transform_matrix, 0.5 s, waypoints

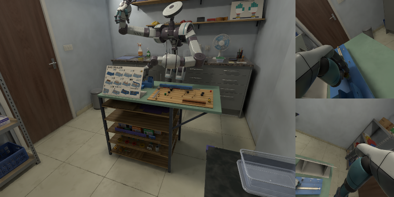R 651 -223 1494, 0 0 -100, 100 0 0, 119, tips 21 -14 152, 30 130 154, 6 130 155. L 614 -15 912, -1 -11 -99, -31 95 -10, 0, tips 11 -63 143, 34 -71 155, 8 -74 156. Base. Camera 1834 1044 1395, -70 -58 -41, -63 78 -4
right matrix: -0.001 1.000 -0.001 0.651 1.000 0.001 0.003 -0.223 0.003 -0.001 -1.000 1.494; gripper: 0.119; thumb: 0.021 -0.014 0.152; index: 0.030 0.130 0.154; middle: 0.006 0.130 0.155
left matrix: -0.950 -0.311 -0.009 0.614 -0.308 0.945 -0.110 -0.015 0.043 -0.102 -0.994 0.912; gripper: 0.000; thumb: 0.011 -0.063 0.143; index: 0.034 -0.071 0.155; middle: 0.008 -0.074 0.156
base: 0.000 0.000 0.000

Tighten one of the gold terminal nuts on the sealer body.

right matrix: -0.001 1.000 0.000 0.649 1.000 0.001 0.001 -0.221 0.001 0.000 -1.000 1.495
left matrix: -0.950 -0.311 -0.014 0.612 -0.308 0.945 -0.105 -0.011 0.046 -0.096 -0.994 0.911; gripper: 0.029; thumb: 0.025 -0.030 0.154; index: 0.034 -0.078 0.155; middle: 0.009 -0.080 0.156
base: 0.000 0.000 0.001
